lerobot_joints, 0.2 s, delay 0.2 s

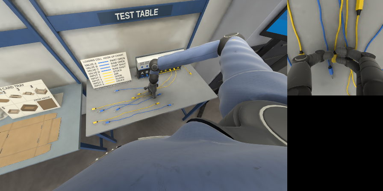R joints 78 47 -110 112 -67 -19 155, 607 -264 17, 0 -2 -100, 100 -3 0, 4, tips 0 -15 159, 15 10 160, -15 13 161. Torso joints 889. Base. Head -17 57. Camera 124 -28 841, 51 -16 -84, -29 -96 0
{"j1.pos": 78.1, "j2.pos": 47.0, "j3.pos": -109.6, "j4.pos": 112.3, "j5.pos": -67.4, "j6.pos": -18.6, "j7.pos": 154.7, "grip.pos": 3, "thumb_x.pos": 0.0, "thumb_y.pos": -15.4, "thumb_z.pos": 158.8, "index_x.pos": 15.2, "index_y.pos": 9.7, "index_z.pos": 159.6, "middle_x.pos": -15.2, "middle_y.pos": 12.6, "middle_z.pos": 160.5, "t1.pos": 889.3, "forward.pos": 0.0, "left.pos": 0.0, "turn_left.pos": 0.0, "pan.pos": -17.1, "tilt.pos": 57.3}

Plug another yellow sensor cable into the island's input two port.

{"j1.pos": 84.8, "j2.pos": 49.3, "j3.pos": -109.3, "j4.pos": 115.2, "j5.pos": -72.1, "j6.pos": -12.5, "j7.pos": 143.4, "grip.pos": 0, "thumb_x.pos": 0.0, "thumb_y.pos": 6.6, "thumb_z.pos": 143.8, "index_x.pos": 15.2, "index_y.pos": -8.6, "index_z.pos": 148.9, "middle_x.pos": -15.2, "middle_y.pos": -7.4, "middle_z.pos": 148.5, "t1.pos": 888.1, "forward.pos": 0.0, "left.pos": 0.0, "turn_left.pos": 0.0, "pan.pos": -17.0, "tilt.pos": 57.3}
